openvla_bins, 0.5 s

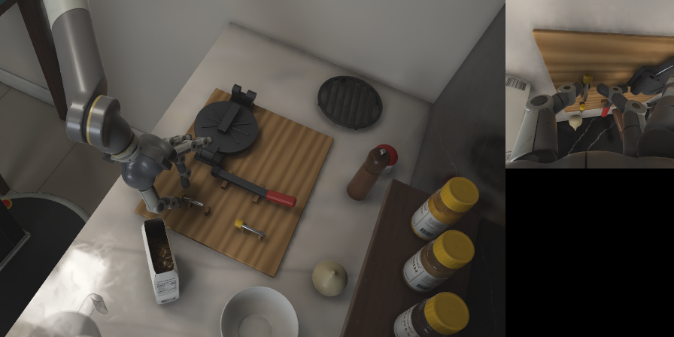R -162 48 1021, 40 48 78, 34 -87 36, 23, tips 0 -24 176, 30 125 157, 0 23 178, -30 125 157. Camera 962, 12 -52 -85

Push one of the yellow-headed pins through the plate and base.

125 135 139 128 128 129 39 128 128 128 128 128 128 128 128 128 128 128 128
